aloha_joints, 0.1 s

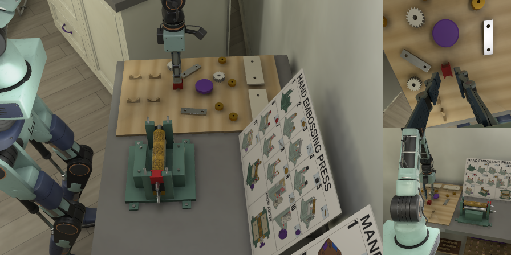R joints -12 37 0 103 1 41 12, 515 105 76, 0 0 -100, 0 -100 0, 34. Torso joints 419. Base. Camera 575 -966 1046, -1 65 -76, 100 -2 -3
[-0.213, 0.647, -0.002, 1.789, 0.009, 0.709, 0.207, 0.25, 0.419, 0.000, 0.000, 0.000]

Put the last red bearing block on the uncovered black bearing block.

[-0.212, 0.655, -0.001, 1.789, 0.009, 0.701, 0.206, 0.25, 0.419, 0.000, 0.000, 0.000]
